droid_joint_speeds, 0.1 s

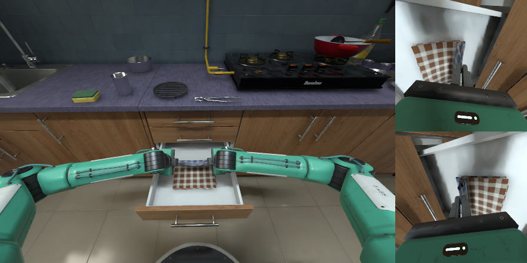R joints 62 35 -88 117 30 -77 -8, 560 -78 571, 56 11 -82, -82 -5 -57, 4. L joints 58 43 -84 120 30 -69 -13, 557 114 572, 56 -20 -80, 81 -4 58, 4. Torso joints 361. Base. Head 0 42. Camera 138 0 1158, 74 0 -67, 0 -100 0

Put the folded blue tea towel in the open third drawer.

[-0.04, -0.02, -0.17, 0.01, -0.09, 0.01, 0.13, 0.99, -0.15, -0.01, -0.06, 0.02, -0.16, -0.01, 0.11, 0.99, 0.006, 0.000, 0.000, 0.00, 0.00, 0.00]
